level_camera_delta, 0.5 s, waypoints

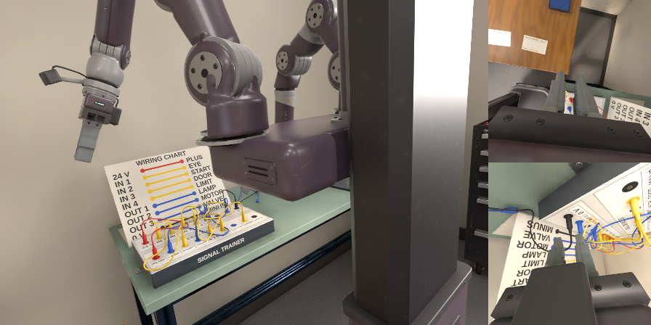R -32 304 919, -70 71 -4, 8 2 -100, 21. L -343 62 531, -35 90 -24, -58 0 82, 18. Base. Camera 1240, -3 22 98, 99 12 0

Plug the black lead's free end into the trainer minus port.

R537455541527480456500 L500500500500500500500 B500500500
